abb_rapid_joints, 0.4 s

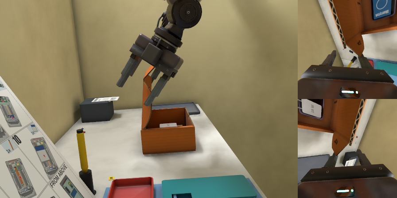R joints 20 73 -65 111 -10 -39 -21, 456 -316 171, 59 -2 -81, 77 33 55, 62. L joints 72 7 -115 91 -56 -55 58, 460 -26 171, 59 0 -81, -75 37 -55, 71. Torso joints 943. Base. Camera 417 639 278, 2 -98 -19, -100 0 -8
T_ROB_R: MoveAbsJ [20.0,73.2,-65.2,111.4,-9.6,-38.8,-20.8], vmax, fine, tool0;
T_ROB_R: g_MoveTo 62.1;
T_ROB_L: MoveAbsJ [71.7,6.7,-115.3,91.0,-56.2,-54.6,58.3], vmax, fine, tool0;
T_ROB_L: g_MoveTo 71.4;
Set_torso [943.5];
Set_base [0.0,0.0,0.0];

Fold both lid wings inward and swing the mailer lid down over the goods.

T_ROB_R: MoveAbsJ [18.5,72.8,-66.3,114.6,-7.0,-41.6,-21.3], vmax, fine, tool0;
T_ROB_R: g_MoveTo 79.8;
T_ROB_L: MoveAbsJ [70.0,3.7,-114.5,90.3,-59.1,-56.0,62.0], vmax, fine, tool0;
T_ROB_L: g_MoveTo 79.5;
